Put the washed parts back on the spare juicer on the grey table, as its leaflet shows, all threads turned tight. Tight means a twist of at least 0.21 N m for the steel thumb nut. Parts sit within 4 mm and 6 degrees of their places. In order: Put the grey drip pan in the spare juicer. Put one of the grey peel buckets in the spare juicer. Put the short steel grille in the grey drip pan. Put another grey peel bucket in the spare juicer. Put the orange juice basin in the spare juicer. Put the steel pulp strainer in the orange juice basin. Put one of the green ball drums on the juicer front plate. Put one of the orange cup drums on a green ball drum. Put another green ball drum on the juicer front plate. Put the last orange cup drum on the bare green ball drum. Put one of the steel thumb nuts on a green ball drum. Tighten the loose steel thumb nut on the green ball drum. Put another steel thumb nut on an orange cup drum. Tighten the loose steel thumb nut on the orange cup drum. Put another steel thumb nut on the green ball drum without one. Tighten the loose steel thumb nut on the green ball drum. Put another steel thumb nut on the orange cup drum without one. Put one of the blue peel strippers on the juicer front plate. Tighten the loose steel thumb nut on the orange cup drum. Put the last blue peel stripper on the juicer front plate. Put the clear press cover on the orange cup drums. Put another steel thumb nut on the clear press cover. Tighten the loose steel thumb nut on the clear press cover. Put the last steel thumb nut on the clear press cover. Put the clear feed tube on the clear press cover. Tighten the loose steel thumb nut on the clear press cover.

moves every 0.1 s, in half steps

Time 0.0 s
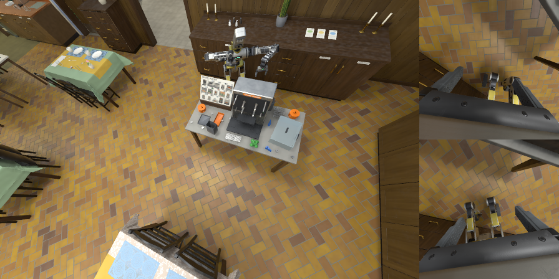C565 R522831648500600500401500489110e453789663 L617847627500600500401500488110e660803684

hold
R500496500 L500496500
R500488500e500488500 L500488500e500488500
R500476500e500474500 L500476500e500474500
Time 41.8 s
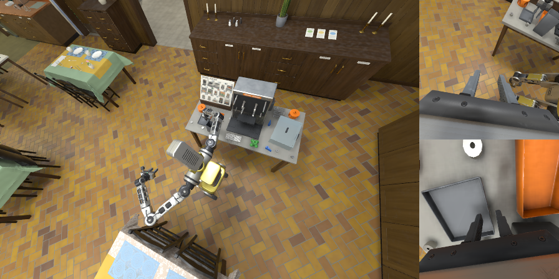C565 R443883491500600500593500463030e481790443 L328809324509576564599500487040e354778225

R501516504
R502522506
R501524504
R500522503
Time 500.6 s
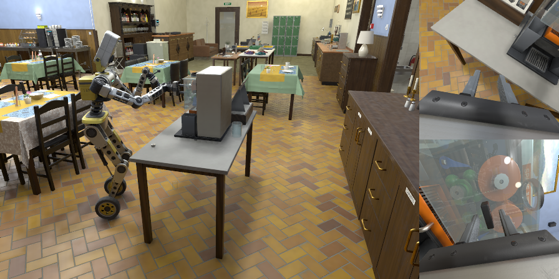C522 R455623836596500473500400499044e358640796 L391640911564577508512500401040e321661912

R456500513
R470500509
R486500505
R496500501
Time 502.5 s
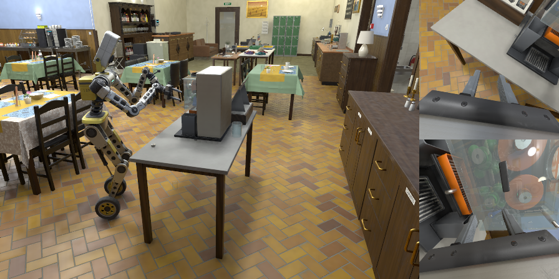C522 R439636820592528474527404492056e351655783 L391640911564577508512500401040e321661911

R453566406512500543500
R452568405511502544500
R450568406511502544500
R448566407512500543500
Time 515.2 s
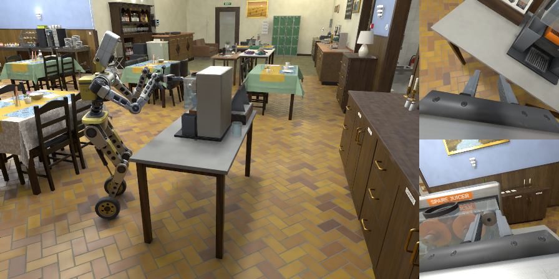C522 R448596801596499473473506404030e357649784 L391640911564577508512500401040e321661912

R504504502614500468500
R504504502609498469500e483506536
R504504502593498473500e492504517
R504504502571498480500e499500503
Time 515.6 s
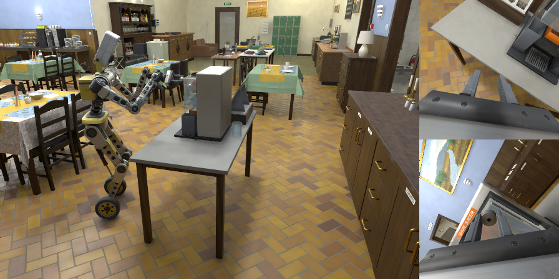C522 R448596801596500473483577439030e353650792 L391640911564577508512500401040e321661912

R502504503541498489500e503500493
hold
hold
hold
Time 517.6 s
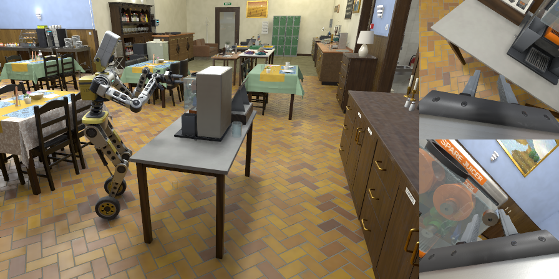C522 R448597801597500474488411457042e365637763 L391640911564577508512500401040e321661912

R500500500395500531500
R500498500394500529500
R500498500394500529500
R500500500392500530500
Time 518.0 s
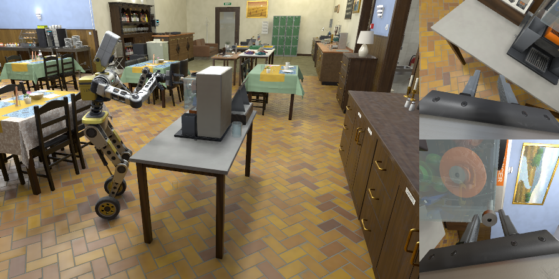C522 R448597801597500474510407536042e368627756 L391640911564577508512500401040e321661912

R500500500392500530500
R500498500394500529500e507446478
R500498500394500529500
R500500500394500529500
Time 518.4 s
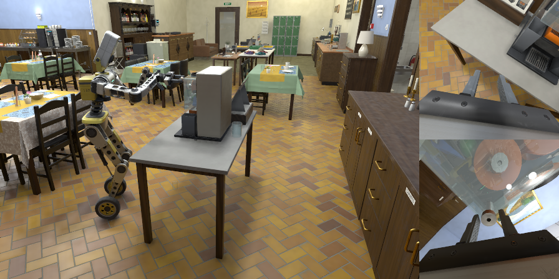C522 R448597801597500474525467591042e369615751 L391640911564577508512500401040e321661912

R501500502395500531500
R501500502394502529500
R500500500392500530500
R500500500392500530500e499442498
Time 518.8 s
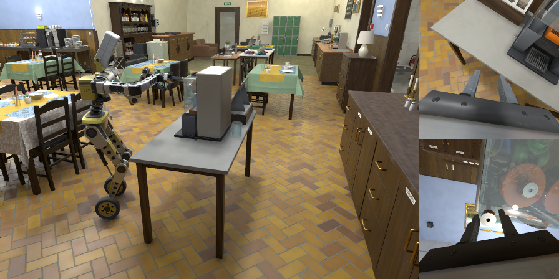C522 R449597801596500473523549584042e370605749 L391640911564577508512500401040e321661912

R498498501394500529500
R499500503395500531500
R501500502403500528500
R501500502421500523500e493450505
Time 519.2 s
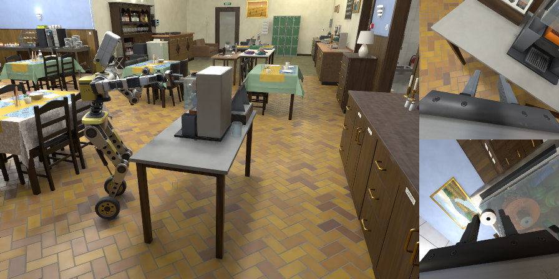C522 R449597801596500473507596526042e369593749 L391640911564577508512500401040e322661912

R500500500447500515460e494452509
R500500500477500506460
R500502500497500502469
hold
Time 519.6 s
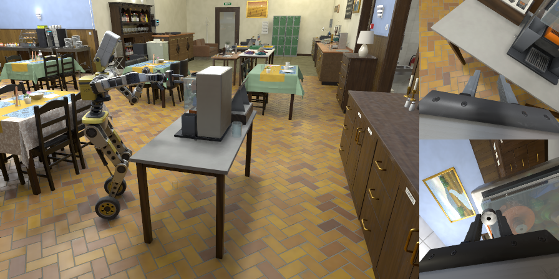C522 R449597801596500473503599510031e368587750 L391640911564577508512500401040e321661912

R500502500521500495500
R500502500556500486500
R500502500585500478500
R500502500600500473500
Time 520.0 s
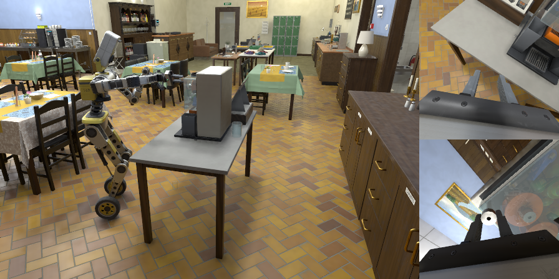C522 R449596801596500473515584553031e369592749 L391640911564577508512500401040e321661912

R500502500608500470500
R500504500611498470500
R500504500611498470500
R500504500611500470500
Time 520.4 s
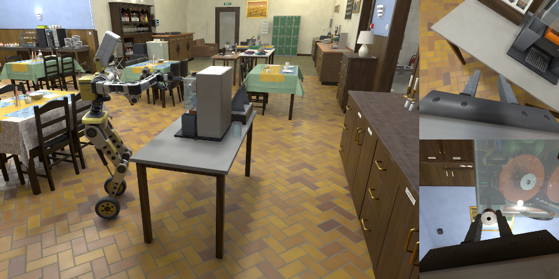C522 R448596801596500473527513595030e370603749 L391640911564577508512500401040e321661912

R501506502611500470500e501548509
R501506502611498470500
R502506503611498470500
R501506504611498470500
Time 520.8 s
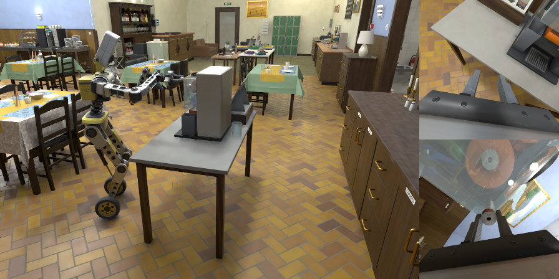C522 R448596800596500473520433572030e370614750 L391640911564577508512500401040e321661912

R501504504611498470500
R501504504612498469500
R502504506612498469500e493550525
R502504506609498469500
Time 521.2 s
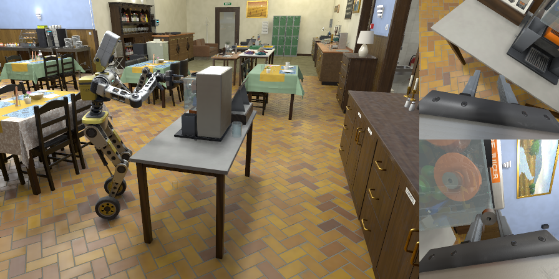C522 R448597800596500473499400497030e368626755 L391640911564577508512500401040e321661912

R502502506609498469500
R502502506609498469500
R502502506611498468500
R502500506611498468500e483540543
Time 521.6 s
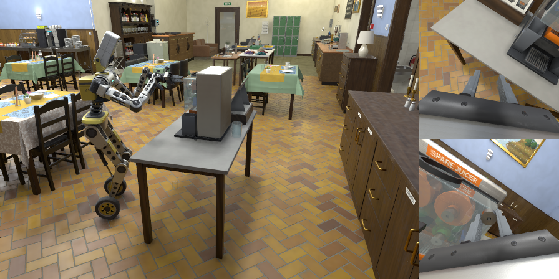C522 R449597801596500473479437425030e365637763 L391640911564577508512500401040e321661912

R502500506609500469500
R502500506609500469500
R502498503611500468500
R502498503611500468500e480528552
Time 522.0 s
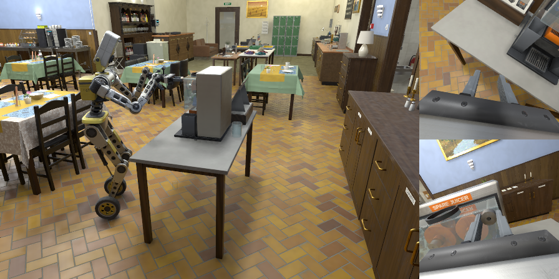C522 R449597801596500473474518405030e361645774 L391640911564577508512500401040e321661912

R501498502609500469500
R501498502609500469500
R501498502601500470500
R500500500582500475500e481508540
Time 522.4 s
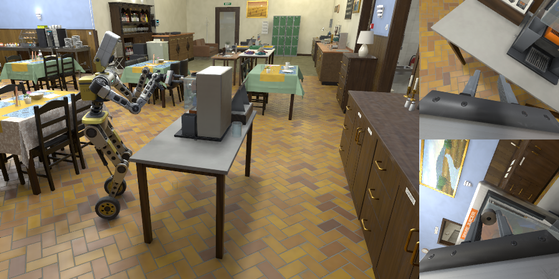C522 R449597801596500473485584447030e356649786 L391640911564577508512500401040e321661912

R500500500555500484500
R502500499524500493500
hold
hold
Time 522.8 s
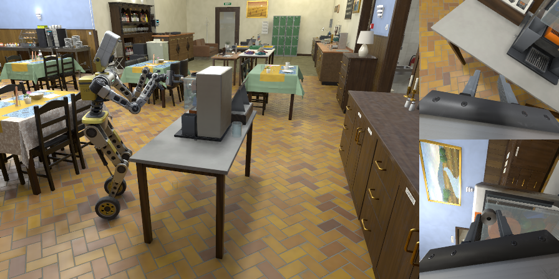C522 R449597801596500473489592463030e354649790 L391640911564577508512500401040e321661912

R502502499500500500512
hold
hold
hold
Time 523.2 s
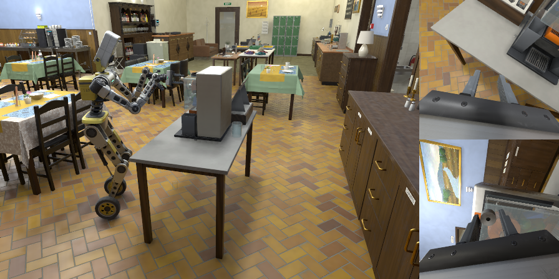C522 R449597801596500473489592463042e354649790 L391640911564577508512500401040e321661912

R498498501493500500500
R498498501464500508500
R500500500431500520500
R502500499409500526500e522488451
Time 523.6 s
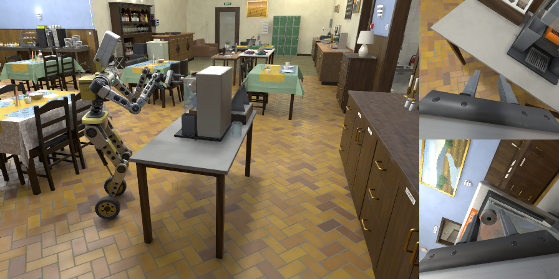C522 R449597801596500473481571433042e356649786 L391640911564577508512500401040e321661912

R500500500400500527500
R500500500397500530500
R500500500395500531500e525472444
R500500500394500529500
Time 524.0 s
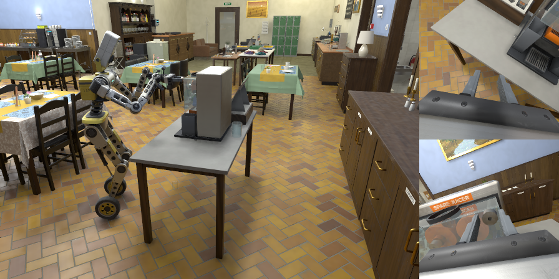C522 R449597801596499473473497404042e361644774 L391640911564577508512500401040e321661912

R501500497396500528500
R500500500397500530500
R500500500395500531500e518458456
R500500500394500529500
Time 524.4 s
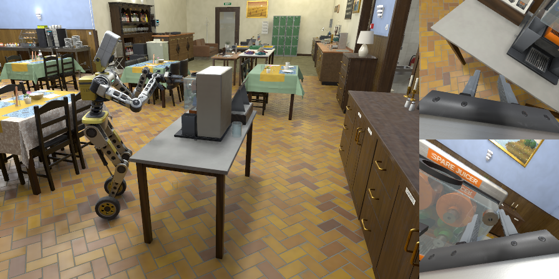C522 R449597801596500474483424438042e365637763 L391640911564577508512500401040e321661912

R500500500396500528500
R500498500397500530500
R500498500395502531500e512450468
R500500500394500529500
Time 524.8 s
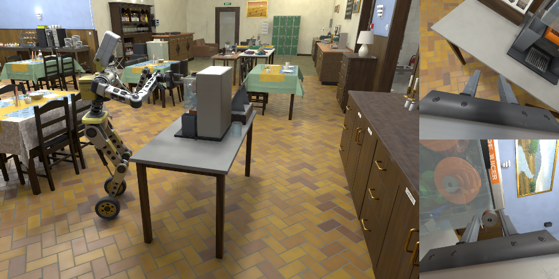C522 R449597801596500474503401513042e368627756 L391640911564577508512500401040e321661912

R500500500394500529500
R500500500397500530500
R501498502397500530500
R500498500394500529500e505446487
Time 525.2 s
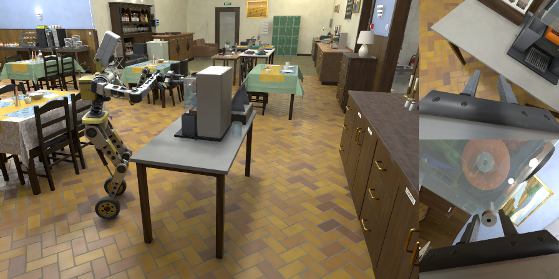C522 R449597801597500474522443579042e369616751 L391640911564577508512500401040e321661912

R500500500394500529500
R500500500397500530500
R501500502397500530500
R501500502394500529500
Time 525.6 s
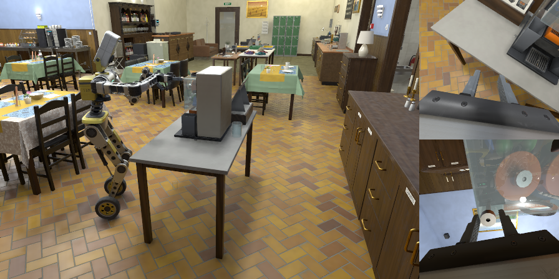C522 R449597801596500474526523594042e370605749 L391640911564577508512500401040e321661912

R500500500394500529500e498442501
R500500500397500530500
R500498500398500528500
R500500500412500524500
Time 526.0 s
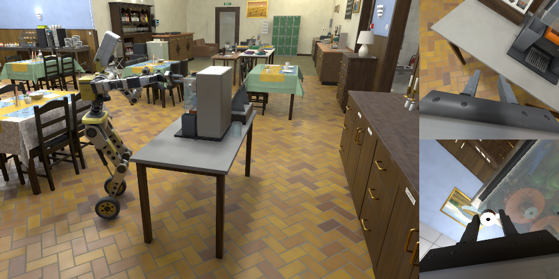C522 R449597801596500473514586549042e369593749 L391640911564577508512500401040e321661912

R500500500433500519460
R499500503464500510460
R499502503489500505468
hold
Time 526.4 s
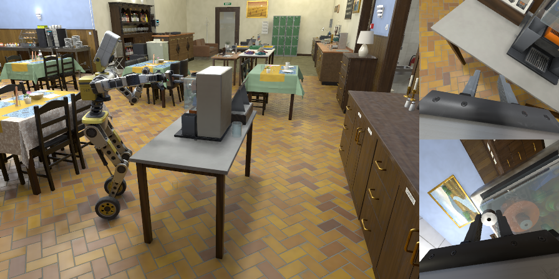C522 R449597801596500473507596527031e368589749 L391640911564577508512500401040e321661912

R499502503506500498500
R499502503538500491500
R499502503574500481500
R499502503596500473500
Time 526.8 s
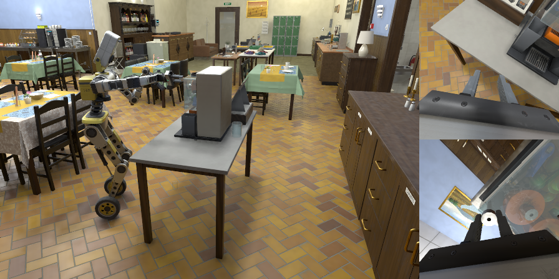C522 R449597801596500473517579560031e369593749 L391640911564577508512500401040e321661912

R499502503606498471500
R499502503611498470500
R499502503611498470500
R499502503609498469500
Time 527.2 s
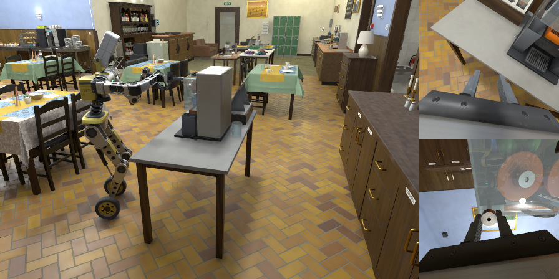C522 R449597801596501473527505596031e370604749 L391640911564577508512500401040e321661912

R499502503612498469500e500548507
R499504503612498469500
R499504503611498470500
R499504503611498470500
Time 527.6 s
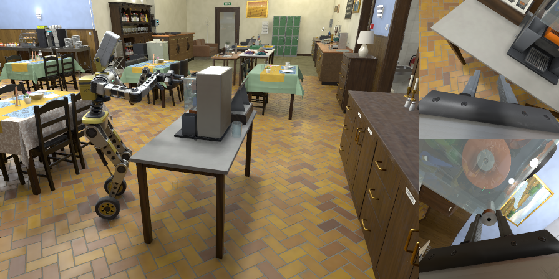C522 R449597800596500473519428566031e370615751 L391640911564577508512500401040e321661912

R501504504611498468500
R501504504611498468500
R501504504609498469500e493546525
R501504504609498469500
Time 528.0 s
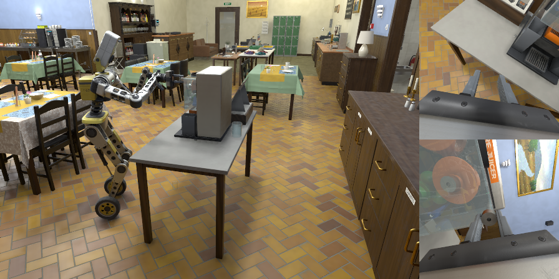C522 R449597800596500473497400490031e368627756 L391640911564577508512500401040e321661912

R501502504611498468500
R501502504611498468500
R501502504611498468500
R501502504611500468500
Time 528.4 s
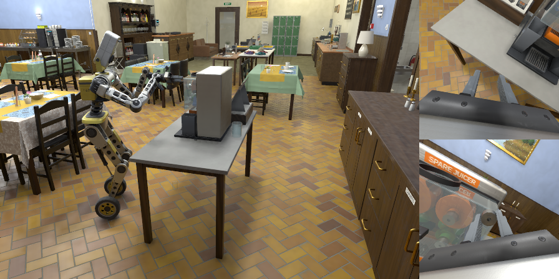C522 R449597801596500473478443421031e365637764 L391640911564577508512500401040e321661912

R501502504609500469500e481538547
R501502504609500469500
R501502504611500468500
R499502503611500468500e477528552
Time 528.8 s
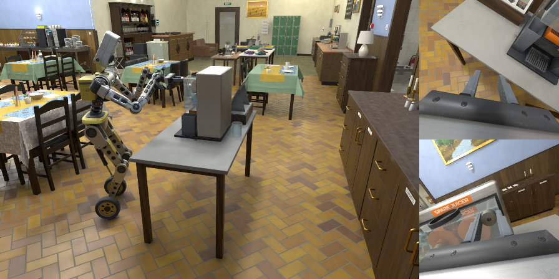C522 R449597801596500473474526407031e361645775 L391640911564577508512500401040e321661912

R499502503609500469500
R499502503609500469500
R501502502608498470500
R501502502593498473500
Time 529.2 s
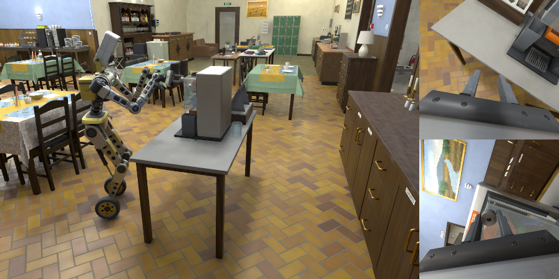C522 R449597801596500473488589456031e355649788 L391640911564577508512500401040e321661912

R501502502571500480500e484506533
R501502502541500489500
hold
hold
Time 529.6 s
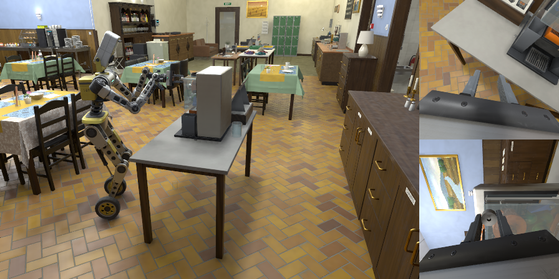C522 R449597801596500473494598479031e353649792 L391640911564577508512500401040e321661912

R500502500502500499511
hold
hold
R500500500
R500500500494500502500
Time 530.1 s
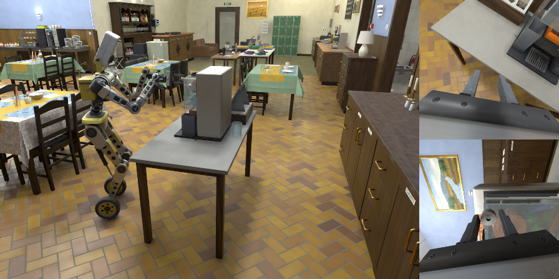C522 R449597801596500473494598480042e353650792 L391640911564577508512500401040e321661912

R500500500464500510500
R500500500429500520500
R501500497406500526500e523490448
R502500499397500530500
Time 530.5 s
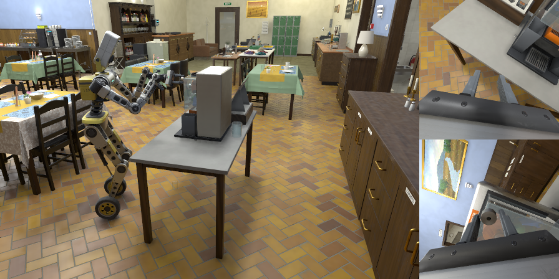C522 R449597801596499473483576438042e356649785 L391640911564577508512500401040e321661912

R500500500392500530500
R500502500392500530500e525478441
R499500498392500530500
R501500497392500530500
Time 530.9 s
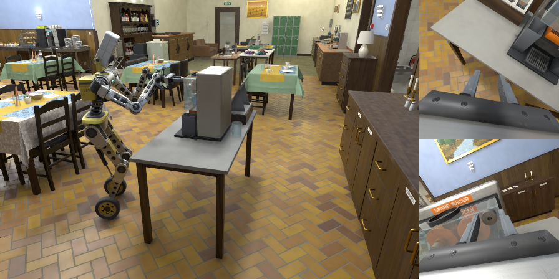C522 R449597801596499473473501404042e361644773 L391640911564577508512500401040e321661912

R500500500392500530500
R500500500391502531500e520458452
R500500500391502531500
R502500499392500530500
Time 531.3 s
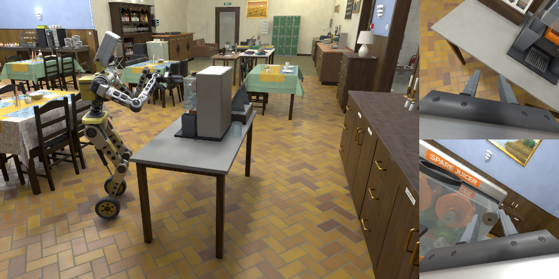C522 R449597801596499473482425437042e366636762 L391640911564577508512500401040e321661912

R500500500392500530500
R500498500392500530500e513448467
R500498500392500530500
R500500500392500530500
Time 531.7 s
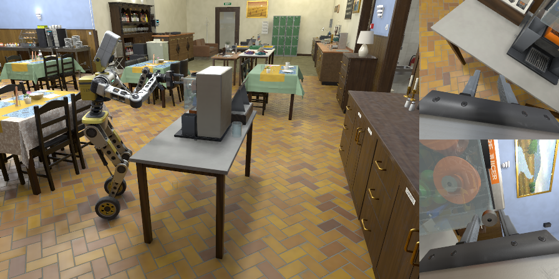C522 R449597801597499474503401514042e368625755 L391640911564577508512500401040e321661912

R501500502392500530500
R500498500392500530500
R500500500392502530500
R501500502392502530500e505440489
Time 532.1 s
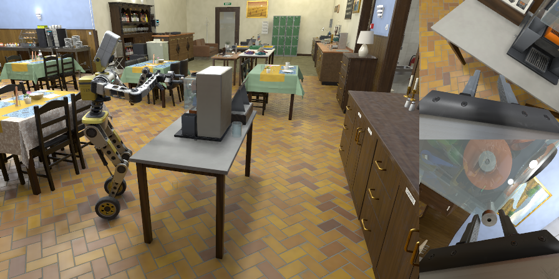C522 R449597801596500474522446581042e370615751 L391640911564577508512500401040e321661912

R501498502391500531500
R500498500391500531500
R498500501392500530500
R500500500392500530500
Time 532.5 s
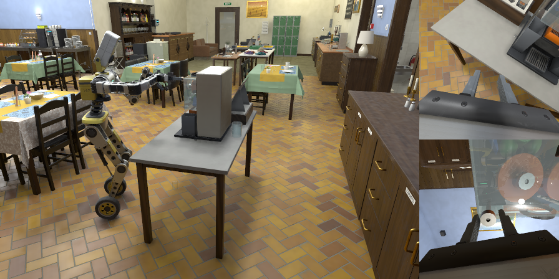C522 R449597801596500473526529592042e370602749 L391640911564577508512500401040e321661912

R500500500392500530500
R500500500397500530500
R501500502412500527500
R501500502431500520460
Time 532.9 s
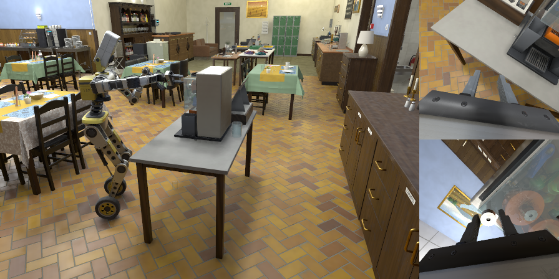C522 R449597801596500473512589545042e369592749 L391640911564577508512500401040e321661912

R499500503461500510460
R499502503488500503469
R499502503498500501500
R498502501506500498500
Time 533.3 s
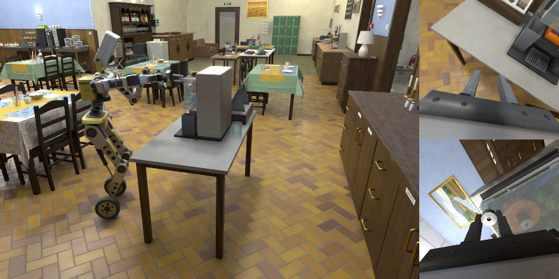C522 R449597801596500473508596528031e369590750 L391640911564577508512500401040e321661912

R498502501536500490500
R498502501571500480500
R498502501596498473500
R498502501606498471500e504546495
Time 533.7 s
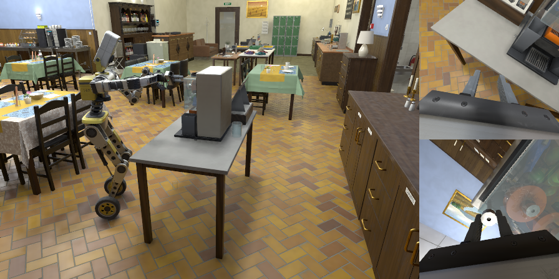C522 R449597801596500473519571568031e369596749 L391640911564577508512500401040e321661912

R498502501611500470500
R499504503611500470500
R499504503611498470500
R499504503611498470500
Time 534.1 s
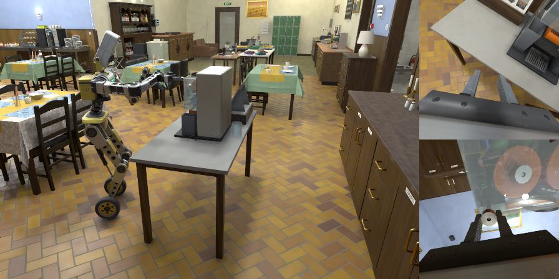C522 R449596800596500473527493596031e370607749 L391640911564577508512500401040e321661911

R499504503612498469500
R499504503612498469500e497550509
R501504504611498470500
R501504504611498470500
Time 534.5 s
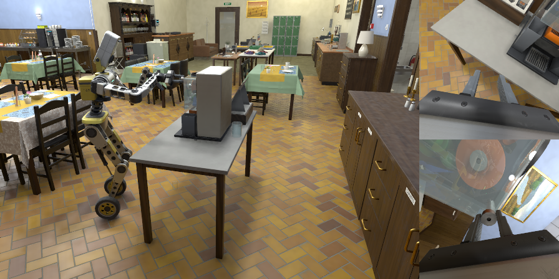C522 R449597800596500473516420557031e369618752 L391640911564577508512500401040e321661912

R501504504609498469500
R501504504609498469500
R501504504611498468500e489550530
R501502504611498468500
